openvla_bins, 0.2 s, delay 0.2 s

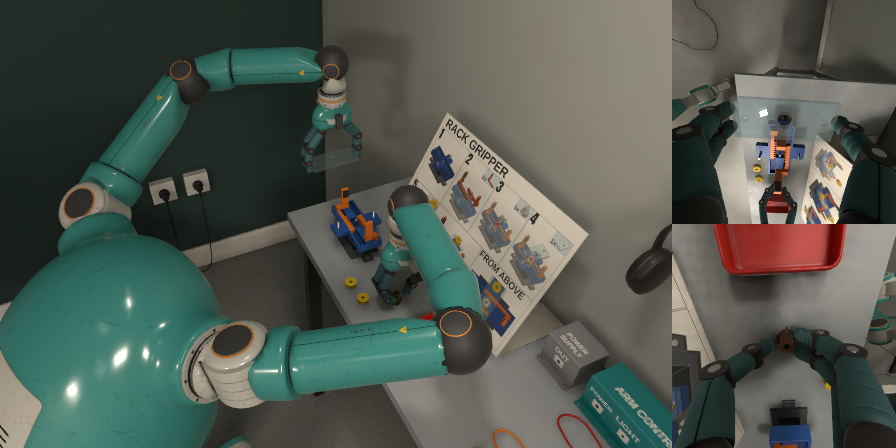R 129 139 1199, -1 74 67, -91 27 -31, 22, tips 0 -20 145, 12 19 147, -12 19 146. L -9 -153 1341, 0 74 67, 91 -28 31, 107, tips 0 63 146, 12 -61 147, -12 -61 147. Base. Camera 946, 0 -74 -68

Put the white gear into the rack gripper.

134 122 108 128 137 138 44 128 128 128 128 128 128 128 128 128 128 128 128 128 128 128 186 128 128 128 128 128 128 128 128 128 128 128 128
